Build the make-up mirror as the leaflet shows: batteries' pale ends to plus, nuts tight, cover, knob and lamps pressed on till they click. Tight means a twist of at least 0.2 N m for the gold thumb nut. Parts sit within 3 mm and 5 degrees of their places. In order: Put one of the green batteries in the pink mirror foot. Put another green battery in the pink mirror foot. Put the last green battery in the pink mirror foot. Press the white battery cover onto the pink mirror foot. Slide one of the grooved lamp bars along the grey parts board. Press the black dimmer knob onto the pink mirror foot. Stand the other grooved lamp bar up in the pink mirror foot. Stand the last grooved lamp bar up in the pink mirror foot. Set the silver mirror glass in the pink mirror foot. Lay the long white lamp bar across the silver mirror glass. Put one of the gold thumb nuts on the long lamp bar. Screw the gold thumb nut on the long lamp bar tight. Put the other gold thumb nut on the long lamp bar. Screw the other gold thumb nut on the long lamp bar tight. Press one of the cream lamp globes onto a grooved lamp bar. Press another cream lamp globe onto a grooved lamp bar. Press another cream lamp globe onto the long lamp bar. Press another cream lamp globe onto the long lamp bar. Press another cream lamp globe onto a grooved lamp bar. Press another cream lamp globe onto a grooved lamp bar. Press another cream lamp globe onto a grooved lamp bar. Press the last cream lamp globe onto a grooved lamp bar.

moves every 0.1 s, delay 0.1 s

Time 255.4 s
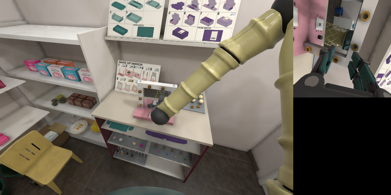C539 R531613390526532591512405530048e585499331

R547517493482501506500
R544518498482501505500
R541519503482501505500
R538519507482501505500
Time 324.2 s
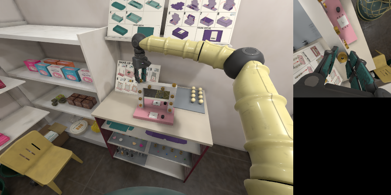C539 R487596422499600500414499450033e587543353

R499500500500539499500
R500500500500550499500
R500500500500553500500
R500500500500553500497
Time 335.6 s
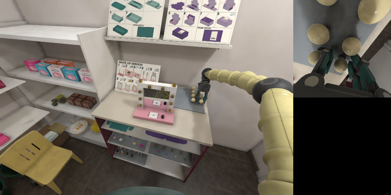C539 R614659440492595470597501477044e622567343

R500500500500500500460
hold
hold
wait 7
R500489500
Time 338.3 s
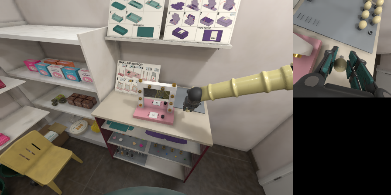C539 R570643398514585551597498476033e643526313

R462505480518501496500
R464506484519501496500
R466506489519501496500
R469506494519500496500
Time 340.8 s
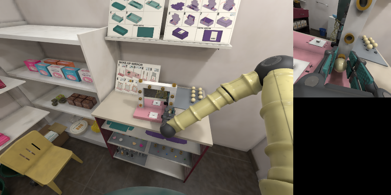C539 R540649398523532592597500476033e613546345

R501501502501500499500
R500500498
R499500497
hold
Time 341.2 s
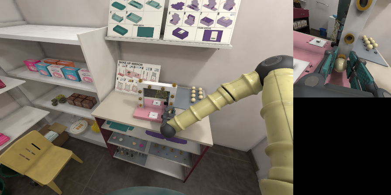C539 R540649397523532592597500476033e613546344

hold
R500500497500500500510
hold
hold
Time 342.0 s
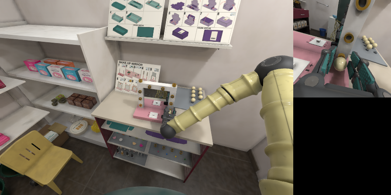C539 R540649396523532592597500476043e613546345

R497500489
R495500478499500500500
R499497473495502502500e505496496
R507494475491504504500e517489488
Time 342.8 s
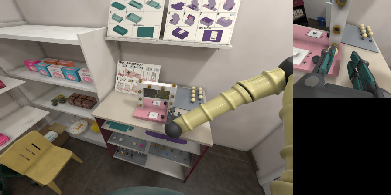C539 R546646384524552582595503470043e623541336

R530492514483503508500
R530493519483502508500
R530495523483502507500
R530496526484503507500
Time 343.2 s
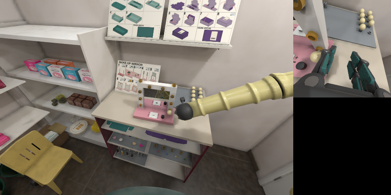C539 R559642390520573565594505466043e640533320

R530497530484503507500
R530498533483503507500
R529500535483503506500
R528502536484503506500
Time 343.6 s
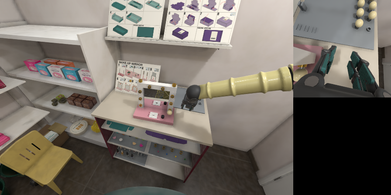C539 R572642404514589544591506460043e644530313

R528503537484504507500e497514511
R528504538484504507500e496522516
R528507538484504507500
R527508539485505506500
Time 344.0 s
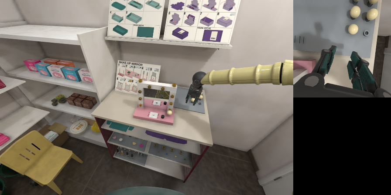C539 R585643421506598520588505454043e643535318

R525508539485506506500
R524508537486506506500
R520508529489504505500
R514506520493503503500
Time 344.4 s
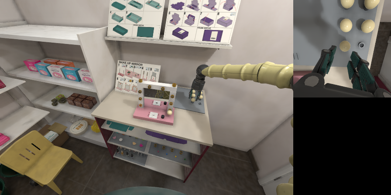C539 R596646437496600498584502446043e635547330

R507501510497502501500
R502499503
R499499500
hold
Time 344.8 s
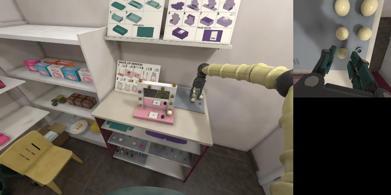C539 R599647442494600493583501444043e630552335

R499502500
R499510499
R498519498
R498523498
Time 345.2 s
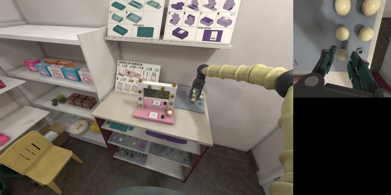C539 R599649442494600493583501444043e630553335

R498521498
R499513498
hold
hold
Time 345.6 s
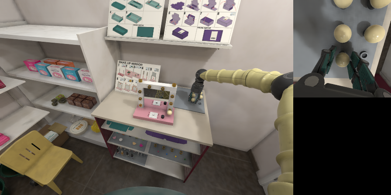C539 R598658441495600493583501444043e630557336

R499499500500500500460
R499499500500500500460
R499499500500500500460
hold
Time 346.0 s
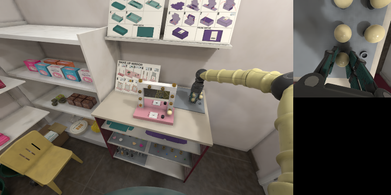C539 R598658441494600493583501444032e630557336

hold
hold
R500488500
R499476498501500499500
R494471491506498497500
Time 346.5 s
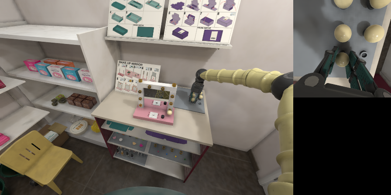C539 R598658441494600493583501444032e630556336

R488473483512496495500
R482476475515496493500
R478479469516496493500
R474482466517496493500
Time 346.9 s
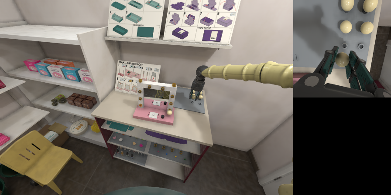C539 R593645434502600509585503448032e637543327

R472483463517497492500
R470484462516498492500e504471480
R469486463516498492500e502477484
R469487464516498492500
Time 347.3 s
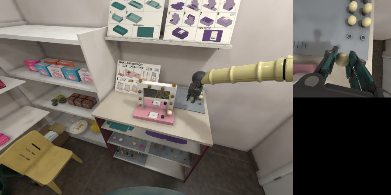C539 R582638418512593535588506453032e641528316

R469487465516498492500
R468487467516498492500
R468488469517499492500
R469489472517499492500
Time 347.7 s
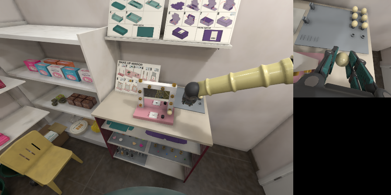C539 R569632402521580557590506458032e639521313

R470490476517498492500
R470490479517498492500
R471489482517498492500
R473490487517497492500
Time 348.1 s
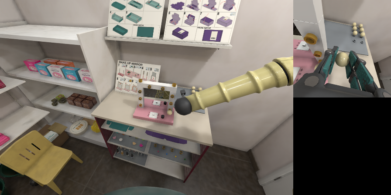C539 R556627391527560576592506462032e630519320

R475491490517497492500
R477492495517496492500
R479493500517496491500
R483494504517496491500
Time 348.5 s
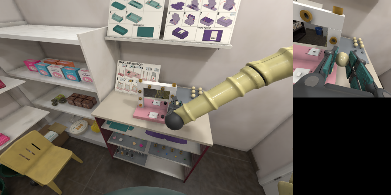C539 R545623386528536589595505468032e616520331

R486495508516495492500
R492497513511496494500
R498499515506498496500
R501499510503500498500
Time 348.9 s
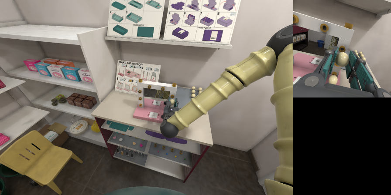C539 R539620389524512596597501476032e603522339

hold
hold
hold
R500500503
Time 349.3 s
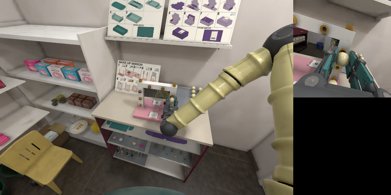C539 R539620392524509597597500476032e602523340

R501500506
R501499507
R501499506e498497499
R501500504
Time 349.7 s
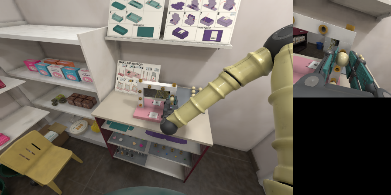C539 R540620394524509597597500476032e603523340

R500500501
hold
hold
R501501507
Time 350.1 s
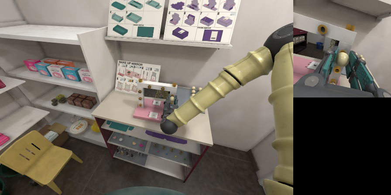C539 R540620395524510597597500476032e602522340

R502502512
R502503509
hold
R501502502
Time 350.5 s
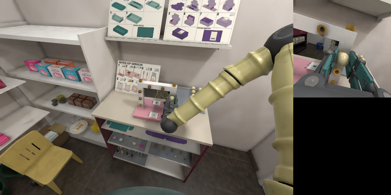C539 R540620397524509597597500476032e603522341

R499500497
R499500497
R499500497
hold
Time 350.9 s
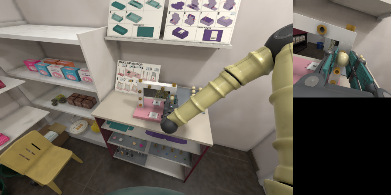C539 R540620396524509597597500476032e603522339

hold
R499500497500500500511
hold
hold
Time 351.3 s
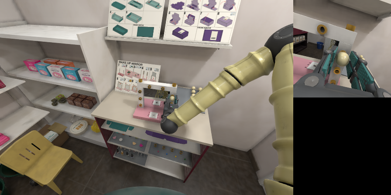C539 R540620396524509597597500476037e603522340

hold
hold
hold
hold
R497500488
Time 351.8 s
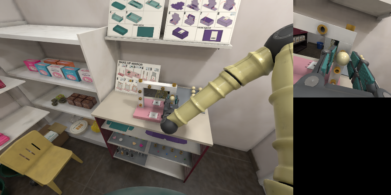C539 R540620395524509597597500476043e603522340

R494498478499500500500e495498501
R495486479495502502500e504487491
R499473486490505505500e520475477
R509468494486506507500e535471464
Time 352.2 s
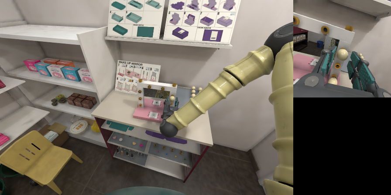C539 R538619389524511596597500476043e603520338

R520470500484506508500e545473456
R532477505484506509500e553481451
R541486510484505509500e555492450
R544497516484504509500
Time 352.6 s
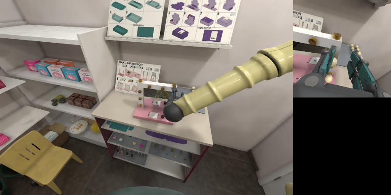C539 R546606388530537588594504466043e621510321

R544507521484504509500
R539516527484503508500
R534521531483503508500
R529525534483503509500
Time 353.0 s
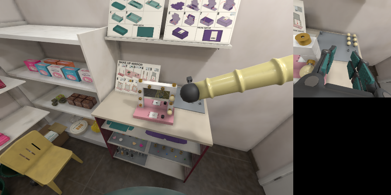C539 R565608397529560574591508459043e640513306

R525527536484502509500
R522529537484502508500
R520529538483502508500
R519528539483502508500
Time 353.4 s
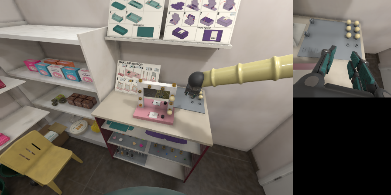C539 R576620413522580555588508453043e642519309

R520527538484502508500
R521526538484501508500e493532527
R522526539484501508500
R524525539484502508500
